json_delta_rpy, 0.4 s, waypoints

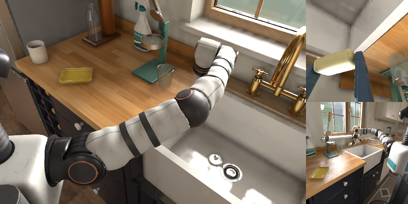R 440 -501 1040, 32 -10 -94, -7 99 -13, 71. Camera -268 -263 1618, 74 -7 -67, -7 -100 2

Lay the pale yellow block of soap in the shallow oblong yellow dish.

{"arm": {"position": {"x": 18.5, "y": 139.7, "z": -9.2}, "rotation": {"roll": 2.7, "pitch": -11.2, "yaw": 16.9}, "grip": 0.61}}
